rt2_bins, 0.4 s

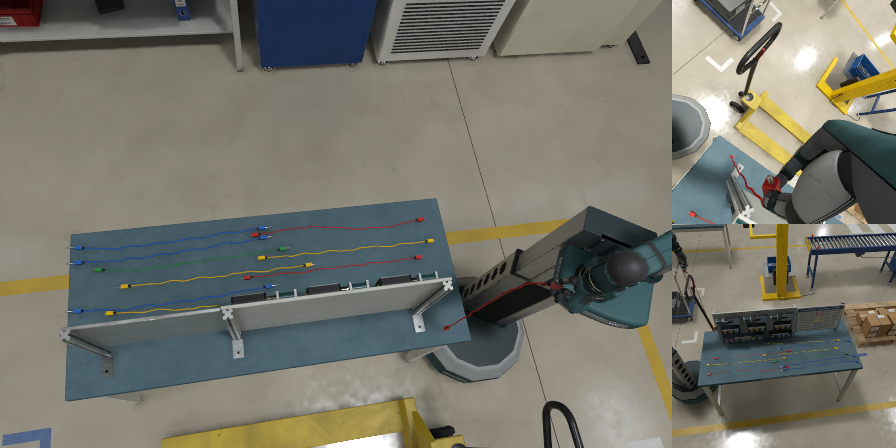R 283 -258 1632, -45 -34 -82, 79 27 -55, 1, tips 16 35 123, 16 58 125, 7 45 63. Base. Camera 847 -782 2802, -38 -4 -92, -38 92 11

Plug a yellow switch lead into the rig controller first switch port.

0 127 128 128 128 128 128 255 128 128 128 128 128 128 128 128 128 128 128 128
